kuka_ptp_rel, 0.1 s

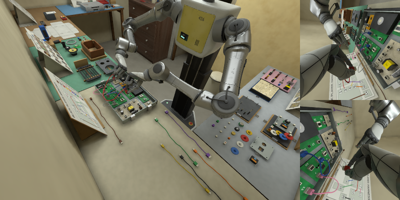R joints 22 59 -48 127 32 -33 -32, 589 -179 173, 74 5 -67, -1 100 6, 3, tips 16 36 134, 17 61 135, 7 49 68, -11 46 60. L joints 49 41 -74 120 12 -49 0, 596 -16 191, 71 -2 -70, 0 100 -3, 2, tips 16 -37 134, 17 -62 136, 7 -49 67, -11 -47 60. Torso joints 819. Base. Camera 896 491 760, -47 -48 -74, -77 63 7

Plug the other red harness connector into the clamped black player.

R: PTP_REL {A1 -0.76, A2 1.29, A3 0.20, A4 -0.31, A5 0.62, A6 1.60, A7 -0.40}
R: GRIP(0.0)
L: PTP_REL {A1 -2.11, A2 -2.18, A3 -0.25, A4 -3.21, A5 -2.96, A6 1.74, A7 -0.25}
L: GRIP(0.0)
